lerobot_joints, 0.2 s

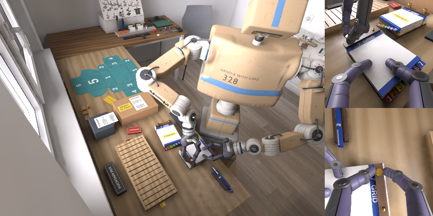R joints 75 40 -96 113 -50 -34 -158, 421 -157 60, 40 30 -87, 60 -80 0, 10, tips 0 -13 146, 0 14 146. L joints 43 18 -75 87 -30 -6 130, 349 -94 45, 9 -87 -49, -99 -11 1, 23, tips 0 20 146, 0 -20 147. Torso joints 427. Base. Camera 926 -235 914, -68 -13 -72, -25 96 7
{"right_j1.pos": 75.1, "right_j2.pos": 40.2, "right_j3.pos": -95.6, "right_j4.pos": 113.5, "right_j5.pos": -50.3, "right_j6.pos": -33.8, "right_j7.pos": -157.8, "right_grip.pos": 8, "right_thumb_x.pos": 0.0, "right_thumb_y.pos": -13.0, "right_thumb_z.pos": 146.1, "right_index_x.pos": 0.0, "right_index_y.pos": 14.0, "right_index_z.pos": 146.1, "left_j1.pos": 43.1, "left_j2.pos": 17.8, "left_j3.pos": -74.6, "left_j4.pos": 87.2, "left_j5.pos": -29.7, "left_j6.pos": -6.3, "left_j7.pos": 129.9, "left_grip.pos": 18, "left_thumb_x.pos": 0.0, "left_thumb_y.pos": 20.0, "left_thumb_z.pos": 146.1, "left_index_x.pos": 0.0, "left_index_y.pos": -19.8, "left_index_z.pos": 146.6, "t1.pos": 427.5, "forward.pos": 0.0, "left.pos": 0.0, "turn_left.pos": 0.0}

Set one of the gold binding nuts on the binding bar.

{"right_j1.pos": 75.3, "right_j2.pos": 40.3, "right_j3.pos": -95.6, "right_j4.pos": 113.6, "right_j5.pos": -50.4, "right_j6.pos": -33.7, "right_j7.pos": -157.7, "right_grip.pos": 12, "right_thumb_x.pos": 0.0, "right_thumb_y.pos": -16.0, "right_thumb_z.pos": 146.1, "right_index_x.pos": 0.0, "right_index_y.pos": 15.5, "right_index_z.pos": 146.0, "left_j1.pos": 43.0, "left_j2.pos": 17.5, "left_j3.pos": -74.9, "left_j4.pos": 86.6, "left_j5.pos": -29.7, "left_j6.pos": -6.6, "left_j7.pos": 129.6, "left_grip.pos": 21, "left_thumb_x.pos": 0.0, "left_thumb_y.pos": 22.0, "left_thumb_z.pos": 147.1, "left_index_x.pos": 0.0, "left_index_y.pos": -21.3, "left_index_z.pos": 147.2, "t1.pos": 427.2, "forward.pos": 0.0, "left.pos": 0.0, "turn_left.pos": 0.0}
